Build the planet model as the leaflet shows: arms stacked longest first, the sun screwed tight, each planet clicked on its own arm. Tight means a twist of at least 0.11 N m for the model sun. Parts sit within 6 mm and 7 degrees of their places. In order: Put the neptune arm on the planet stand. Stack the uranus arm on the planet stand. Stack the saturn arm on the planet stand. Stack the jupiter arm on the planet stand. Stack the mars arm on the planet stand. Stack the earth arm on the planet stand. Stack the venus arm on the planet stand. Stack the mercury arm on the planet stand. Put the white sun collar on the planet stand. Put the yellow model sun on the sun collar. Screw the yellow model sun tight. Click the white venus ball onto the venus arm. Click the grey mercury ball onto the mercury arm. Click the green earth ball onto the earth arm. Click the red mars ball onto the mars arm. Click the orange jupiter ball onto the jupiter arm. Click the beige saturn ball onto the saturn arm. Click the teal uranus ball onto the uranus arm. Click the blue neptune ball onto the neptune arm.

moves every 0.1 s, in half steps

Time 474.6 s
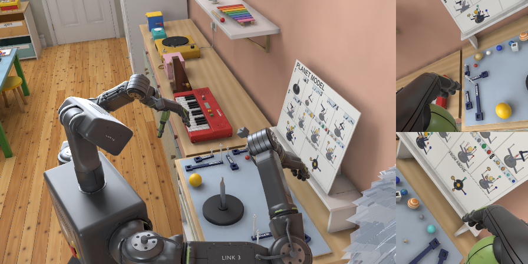C532 R550692476500600499583501555096t515488623i521606624m504606625r487607622l472604602e535678390 L466683544500600500418500443096t515512623i521394624m504394625r487393622l472396602e389673561

R498502496 L498500496
L499500494500502500500
L497504498502508504500e479500501
Re500496526 L490510500502516507500e462492496
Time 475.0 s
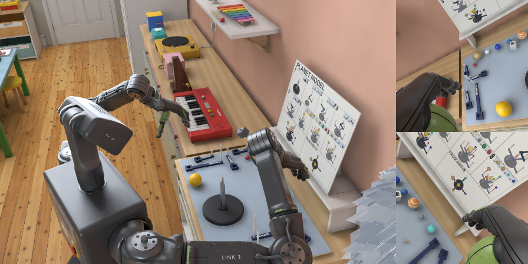C532 R550692476500600499583501555096t515488623i521606624m504606625r487607622l472604602e535678390 L465683545498600501415499447096t515512623i521394624m504394625r487393622l472396602e388673561

L482514506504524508500e445488493
L475520509504532508500e433488488
L473522512501534506500e421488484
L471522515497534500500e420492479
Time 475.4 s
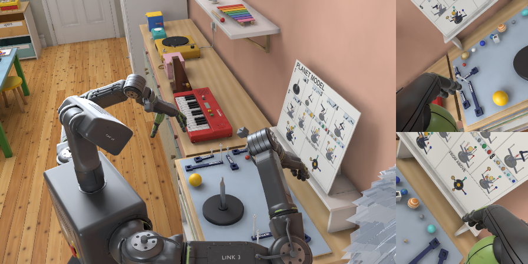C532 R550692476500600499583501555096t515488623i521606624m504606625r487607622l472604602e535678390 L460687547494600503407495465096t515512623i521394624m504394625r487393622l472396602e375669558

L472520513495530496500e426502478
L477518510493524492500e439506478
L484514508496516492500e456506481
L490506503498510493500
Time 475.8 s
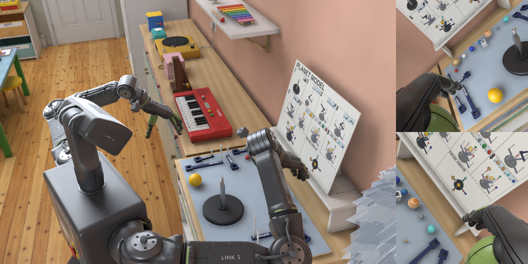C532 R550692476500600499583501555096t515488623i521606624m504606625r487607622l472604602e535678390 L455691551499600501401500483096t515512623i521394624m504394625r487393622l472396602e362669554

L497502498
hold
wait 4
L499500494
L499500492
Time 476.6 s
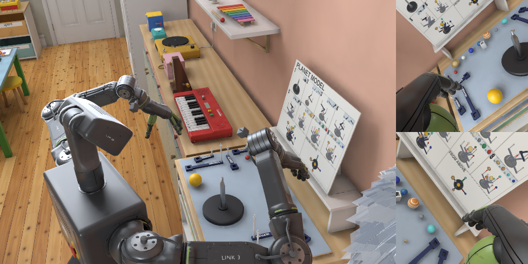C532 R550692476500600499583501555096t515488623i521606624m504606625r487607622l472604602e535678390 L455691551500600500401500484096t515512623i521394624m504394625r487393622l472396602e360670553

L499500492
hold
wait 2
R497502498502500501500
R496502499505500504500
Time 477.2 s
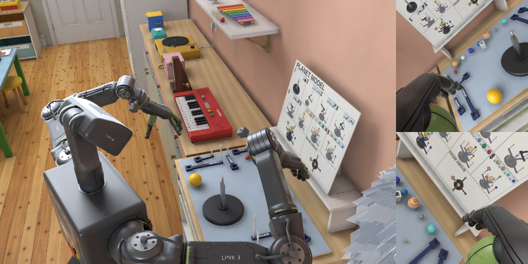C532 R550692476499600499583501555096t515488623i521606624m504606625r487607622l472604602e535678390 L455691550500600500401500484096t515512623i521394624m504394625r487393622l472396602e360670553

R490504503507502508500e500496526
R485506506510502513500e501490518
R480506510515504517500e501492516
R476504512518506522500e501494516
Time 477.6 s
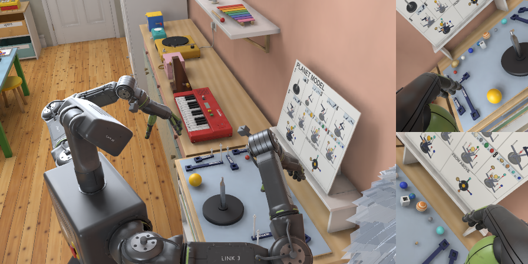C532 R546693478491599507584504554096t515488623i521606624m504606625r487607622l472604602e535678389 L455691550500600500401500484096t515512623i521394624m504394625r487393622l472396602e360670553

R469504514519506528500e501496516 L499500494
R463504515523508533500e501494516
R458500518525510540500e501492508
R455494518526512545500e501492508
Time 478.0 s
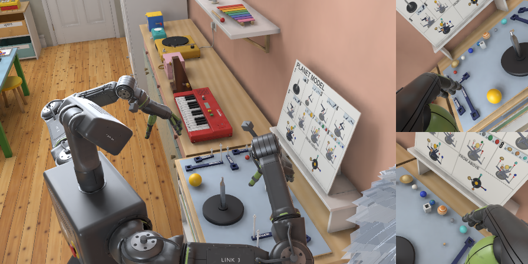C532 R538693483468592523585517550096t515488623i521606624m504606625r487607622l472604602e535677385 L455691550500600500401500484096t515512623i521394624m504394625r487393622l472396602e360670553

R452488519526516551500e501492508
R448482518527520559500e501492506
R449474516527524567500e501492506
R453462514526528574500e502492501 Le502502501
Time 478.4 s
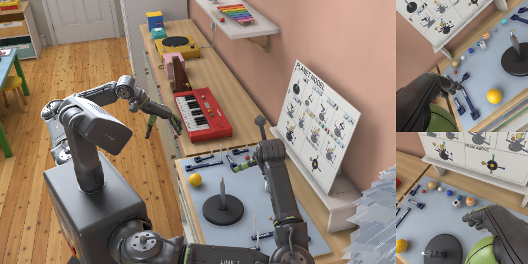C532 R526688489439565545579544544096t515488623i521606624m504606625r487607622l472604602e535676381 L455691550500600500401500484096t515512623i521394624m504394625r487393622l472396602e360669553

R459454511524530580500e500492500 Le502504501
R468444508522532586500e501492498
R479436507519536593500e501492498
R495430504517538602500e501492496
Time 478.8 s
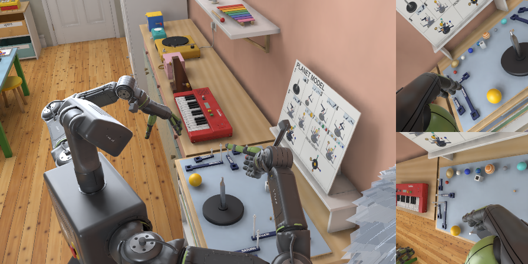C532 R519676492428519566554575537096t515488623i521606624m504606625r487607622l472604602e534675374 L455691550500600500401500484096t515512623i521394624m504394625r487393622l472396602e360670553

R511428499515538608500e501492496
R531430493511538615500e499494494
R547434488511538620500e499494494 Le501496498
R565442482508538623500e498492493 Le503498500
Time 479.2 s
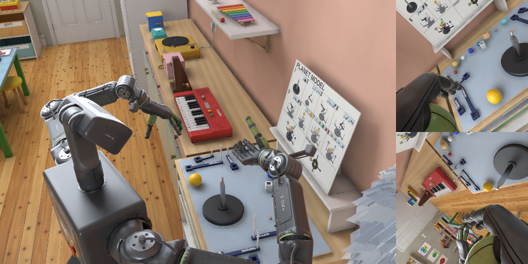C532 R524657493460462584492592537096t515488623i521606624m504606625r487607622l472604602e532673367 L455691550500600500401500484096t515512623i521394624m504394625r487393622l472396602e360669553

R580454476509538629500e498494493 Le503502500
R591466467510536630500e496492492 Le502504501
R594478461513534627500e496492492
R590482456519536619500e496488495
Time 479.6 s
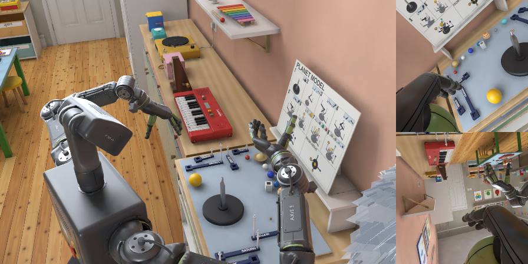C532 R548647488538455581428541556096t515488623i521606624m504606625r487607622l472604602e529673360 L455691550500600500401500484096t515512623i521394624m504394625r487393622l472396602e360669553

R577486453522538606500
R561488451521538587500
R547494446518536575500e498482499
R538504438511534570500e497480498
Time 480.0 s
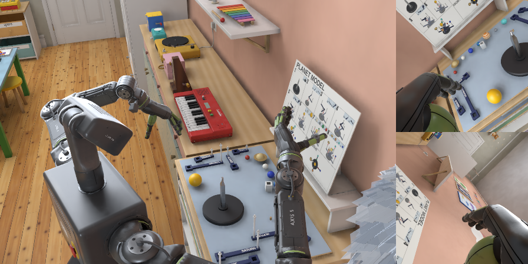C532 R564645477579488560439482577096t515488623i521606624m504606625r487607622l472604602e526670353 L455691550500600500401500484096t515512623i521394624m504394625r487393622l472396602e360669553

R531520438507530569500e497480498
R522532436506528571500e496486495
R511544437504524569500e497490498
R498548440503522568500e498492499
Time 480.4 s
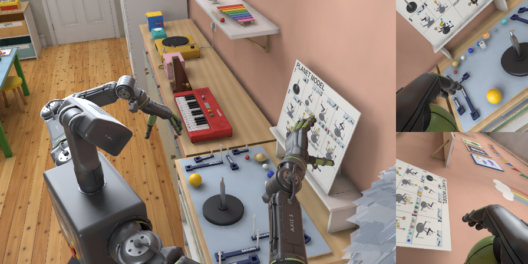C532 R569653464586530542473456586096t515488623i521606624m504606625r487607622l472604602e522668347 L455691550500600500401500484096t515512623i521394624m504394625r487393622l472396602e360669553

R487552445500520566500
R476554446496518563500
R468556447494516559500
R461554449493514555500
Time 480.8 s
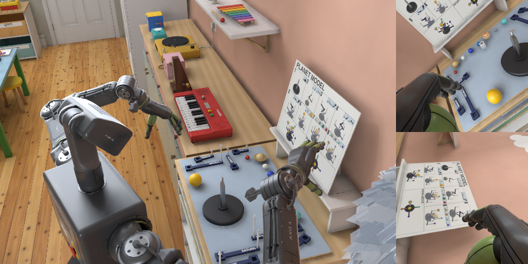C532 R564666452567568530507454588096t515488623i521606624m504606625r487607622l472604602e518667341 L455691550500600500401500484096t515512623i521394624m504394625r487393622l472396602e360669553

R455550450491512551500
R455548450490510548500
R457548448489510547500
R460546444488512544500
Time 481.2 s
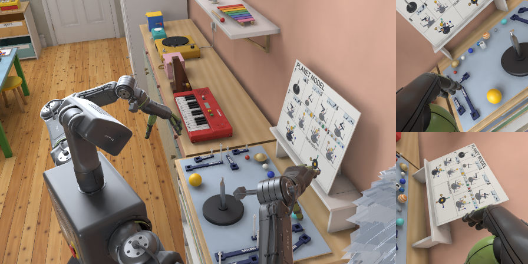C532 R554677441540589519530467590096t515488623i521606624m504606625r487607622l472604602e514668336 L455691550500600500401500484096t515512623i521394624m504394625r487393622l472396602e360669553

R466544440486514540500
R471542439486514537500
R478540440486512535500
R483534444489512530500
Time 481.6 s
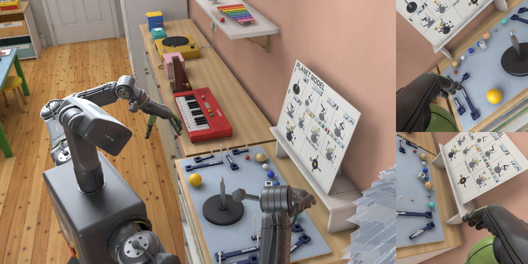C532 R546686429515599507545487588096t515488623i521606624m504606625r487607622l472604602e509670332 L455691550500600500401500484096t515512623i521394624m504394625r487393622l472396602e360669553

R487528452490510523500
R490522461491508518500
R492516474495504514500
R497510485
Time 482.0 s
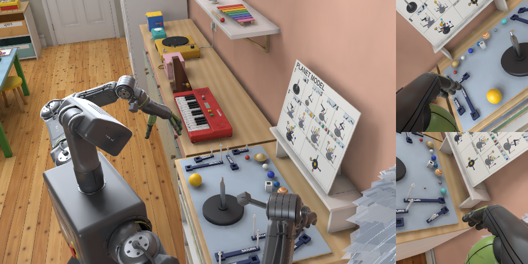C532 R543691421501600500551499586096t515488623i521606624m504606625r487607622l472604602e506671329 L455691550500600500401500484096t515512623i521394624m504394625r487393622l472396602e360669553

R499504492499502502500
hold
hold
hold
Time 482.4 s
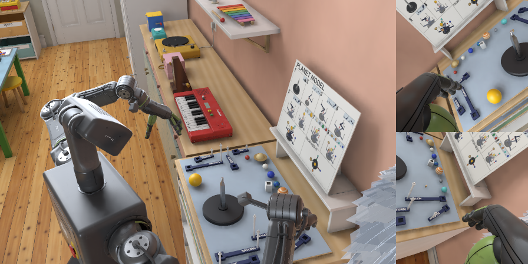C532 R543691420500600500552500585096t515488623i521606624m504606625r487607622l472604602e506671329 L455691550500600500401500484096t515512623i521394624m504394625r487393622l472396602e360669553

hold
hold
R501504493
hold
R499504494
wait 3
Lr500501500
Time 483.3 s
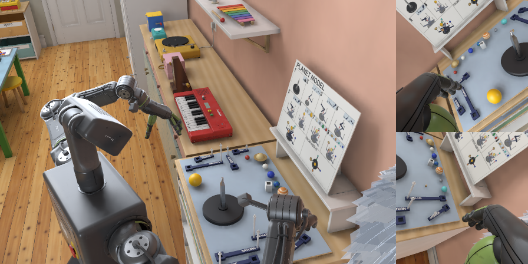C532 R543691420500600500552500585096t515488623i521606624m504606625r487607622l472604602e506671329 L455691550500600500401500484096t515512623i521394624m504394625r487393622l472396602e360669553

Li501500500m501500500r500518501l500505503
Li502500500r500547490l503533506
Lm502500500r502563461l507560489
Li502500500r503545449l507558460
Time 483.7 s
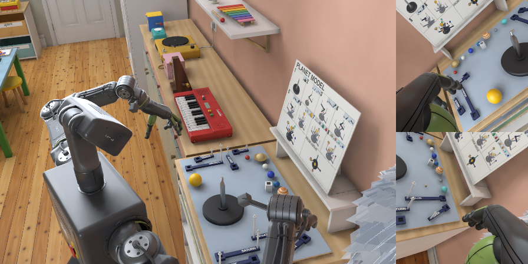C532 R543691420500600500552500585096t515488623i521606624m504606625r487607622l472604602e506671329 L455691550500600500401500484096t515512623i523395624m506394625r489452599l477444602e360669553

Lr502519457l503531454
Ll501506468
Ll501499491
Lr500500498l501500498
Ri499500500m500495500r500499500 Lr500500498l500500498
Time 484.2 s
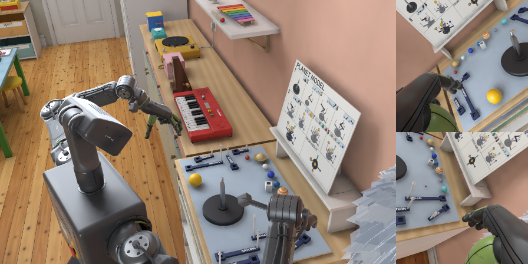C532 R543691420500600500552500585096t515488623i521606624m504606625r487607622l472604602e506671329 L455691550500600500401500484096t515512623i524395624m506394625r490460568l479461562e360669553

Ri497500500m500471496r500482501l500495503 Ll500500498
Ri495500500m501446477r501452490l503467506
Ri495500500m502447460r502437461l507440489 Ll500500499
Rm502468455r502455449l507442460
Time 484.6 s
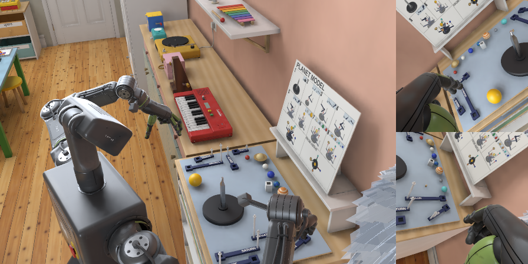C532 R543691420500600500552500585077t515488623i517605624m505555604r488559611l476570608e506671329 L455691550500600500401500484096t515512623i524395624m506394625r490460566l479461560e360669553

Rm501489470r501481459l502469454
Rl501494468
Rr501500496l501501491
Rr501500498l501500498
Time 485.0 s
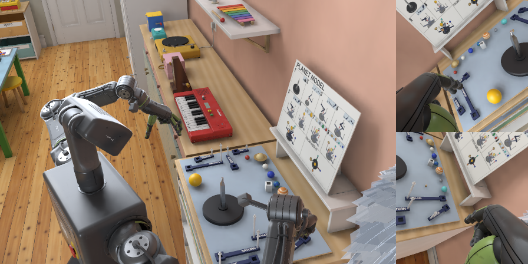C532 R543691420500600500552500585072t515488623i515605624m506544575r490540570l479539562e506671329 L455691550500600500401500484096t515512623i524395624m506394625r490460566l478461560e360669553

Rr500500498l501500498
Rr500500498l500500498 E494500
Rr500500498 E484501
Rr500500498l500500499 E478501
hold
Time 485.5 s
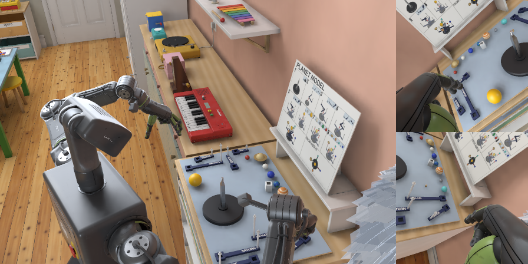C532 R543691420500600500552500585072t515488623i515605624m506544575r490540567l479539560e506671329 L455691550500600500401500484096t515512623i524395624m506394625r490460566l478461560e360669553

hold
hold
hold
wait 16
B500502499
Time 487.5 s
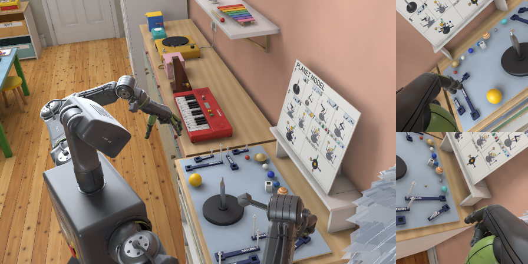C532 R543691420500600500552500585072t515488623i515605624m506544575r490540567l479539560e506671329 L455691550500600500401500484096t515512623i524395624m506394625r490460566l478461560e360669553

B501506498
B503513495
R498502499 B505520492
B506527489
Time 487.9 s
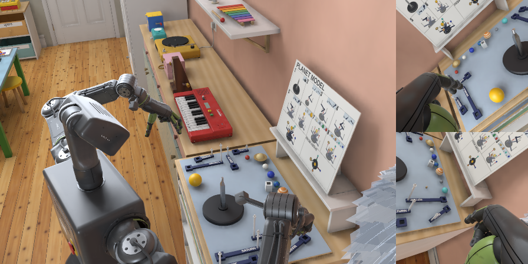C532 R541691422500600500553500585072t515488623i515605624m506544575r490540567l479539560e503671333 L455691554500600500401500486096t515512623i524395624m506394625r490460566l478461560e360669558

B507534487
B508540485
B509545483
B510550481
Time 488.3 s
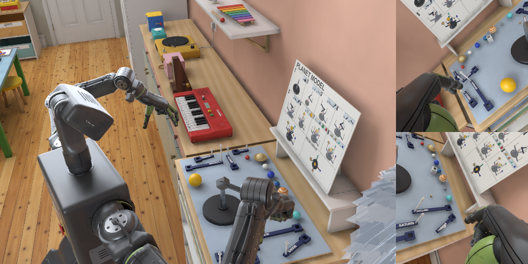C532 R532690434501600500557500582072t515488623i515605624m506544575r490540567l479539560e492671345 L451691569501600500401501490096t515512623i524395624m506394625r490460566l478461560e362668578

B512554479
B513557477
B514561476
R497500501500498500500 B514564475
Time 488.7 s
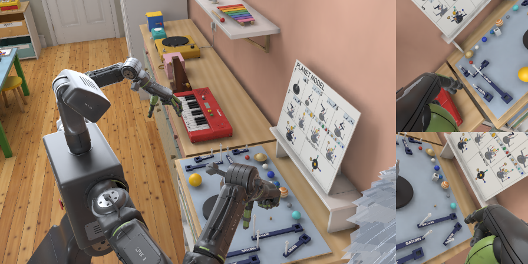C532 R525691448500600500562500578072t515488623i515605624m506544575r490540567l479539560e477671364 L454691589500600500400500497096t515512623i524395624m506394625r490460566l478461560e364668605

R500502500 B514565474
B515566474
B515566474
B514566474
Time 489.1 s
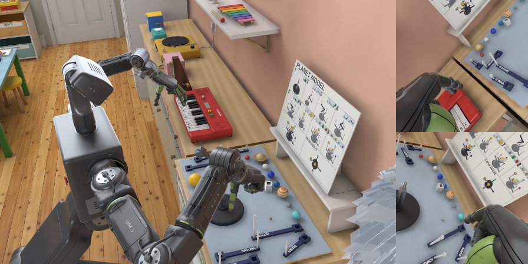C532 R517693466499600501568500573072t515488623i515605624m506544575r490540567l479539560e462671387 L458691611500600501400500505096t515512623i524395624m506394625r490460566l478461560e365668636

B513564475
B514563476
B514560477
B513557477
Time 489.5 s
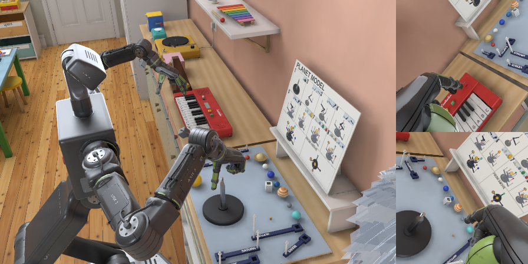C532 R508691487500600500573500569072t515488623i515605624m506544574r490540567l479539560e452670411 L459692637500600500401500512096t515512623i524395624m506394625r490460566l478461560e369669665

B512552479
B510548481
B509542484
B507536486
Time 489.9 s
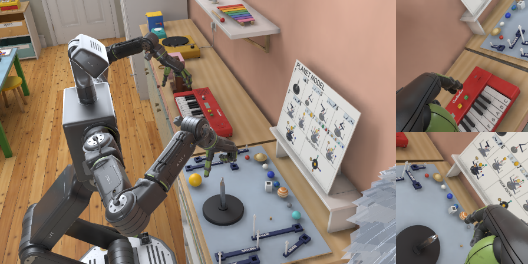C532 R504692501500600500577500564072t515488623i515605624m506544574r490540567l479539560e442670429 L464692653500600500402500518096t515512623i524395624m506394625r490460566l478461560e376669687

B506531488
B505525490
B504517493
B502510496
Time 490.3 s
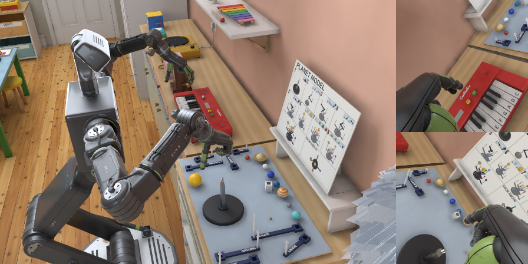C532 R502692509500600500579500562072t515488623i515605624m506544574r490540567l479539560e438670439 L466692663500600500402500521096t515512623i524395624m506394625r490460566l478461560e379669699

hold
hold
hold
hold
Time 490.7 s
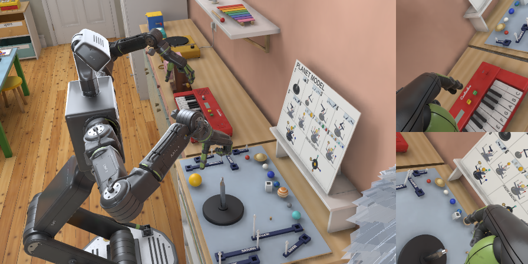C532 R501692509500600500579500561072t515488623i515605624m506544574r490540567l479539560e438670440 L466691662500600500402500521096t515512623i524395624m506394625r490460566l478461560e379669700

hold
hold
hold
R527514487503520503500t500502501i500496501
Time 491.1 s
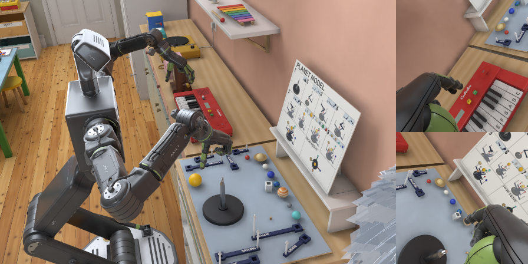C532 R502692509500600500579500561072t515488623i515605624m506544574r490540567l479539560e438670440 L466692663500600500402500521096t515512623i524395624m506394625r490460566l478461560e379669700

R554530475509542506500t500512502i500483502
R570540470513556507500t500512501i500483501
R577544467515564505500t500513501i500487501
R577544465516566501500t500508500i500489500
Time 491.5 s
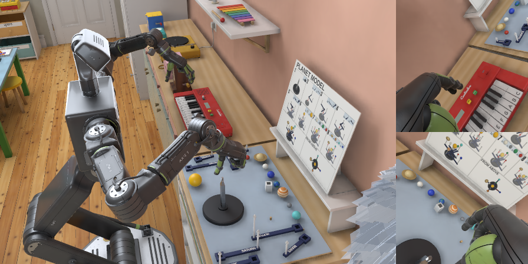C532 R513698504496600508594501533054t515497624i515589625m506544574r490540567l479539560e441671441 L466691663500600500402500521096t515512623i524395624m506394625r490460566l478461560e379669700

R577544465516568499500i500488500
R577544465517568497500t500502498i500490500
R575544465517568497500t500508499
R575544467518568494500t500511500i500495500
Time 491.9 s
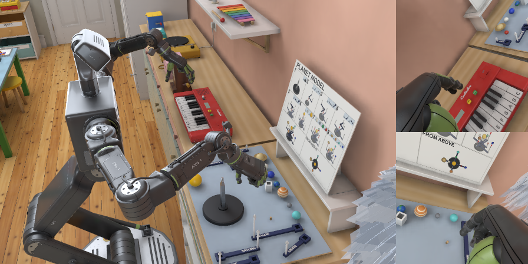C532 R532710497504597522598501478039t515506624i515577626m506544574r490540567l479539560e447673444 L466691663500600500402500521096t515512623i524395624m506394625r490460566l478461560e379669700

R575544467516568491500t500511500e542508521
R573544466514568491500t500511500e547506528
R572544468513568488500t500511499i501486497m500500499r500501498l500500499e550510533
R572548470511568486500t500502500i500499500m501500500r500500499l501500500
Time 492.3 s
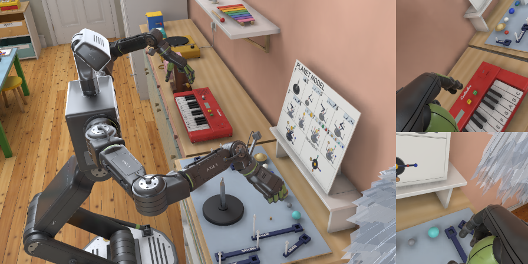C532 R549719490522594527575501434022t515520624i516571625m506543574r490540566l479539559e456674450 L467692663500600500402500521096t515512623i524395624m506394625r490460566l478461560e379669700

R565546475509564486500t500508499i500492499l501500500
R538530486504540491500t500499500i499506501m500500501r500500501l500500501
R516514493501518494500
R523524489502530492500
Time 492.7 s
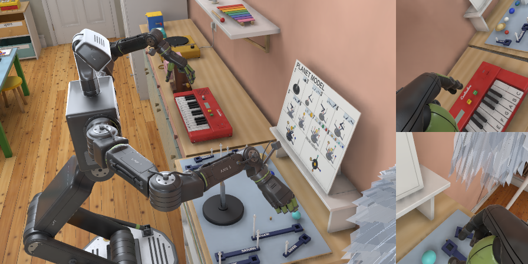C532 R559727486536591522551500414019t515523624i515570625m506543575r490540566l479539560e464678456 L467692663500600500402500521096t515512623i524395624m506394625r490460566l478461560e379669700

R538548484504548489500
R535562489504546489500
R517556496502532490500e527526536
R504532499501516494500e514510519
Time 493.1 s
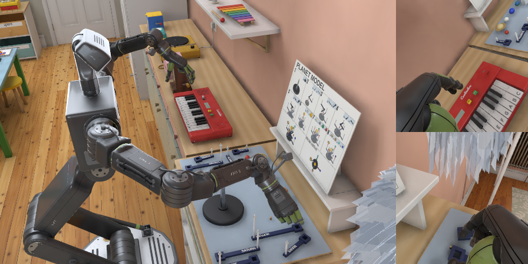C532 R566738484547587512523500403021t515521624i515572625m506543575r490540566l479539560e472684465 L467692663500600500402500521096t515512623i524395624m506394625r490460566l478461560e379669700

R498508500
hold
hold
hold
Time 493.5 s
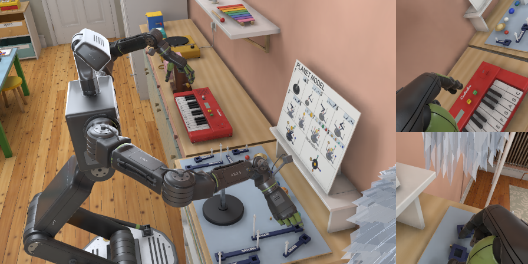C532 R566740483549587511521500402021t515521624i515572625m506543575r490540566l479539560e472684466 L466692663500600500402500521096t515512623i524395624m506394625r490460566l478461560e379669700

hold
R498496500
R500494502
hold
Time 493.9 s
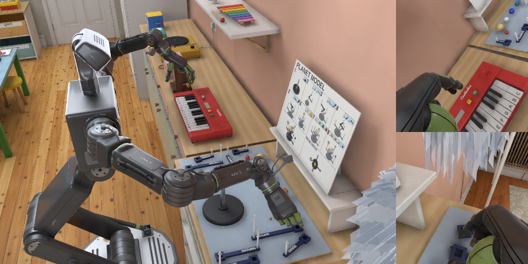C532 R566739484548587511522500402021t515521624i515572625m506543575r490540566l479539560e472684466 L467692663500600500402500521096t515512623i524395624m506394625r490460566l478461560e379669700

hold
R498496500
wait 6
R498504498
R497512497
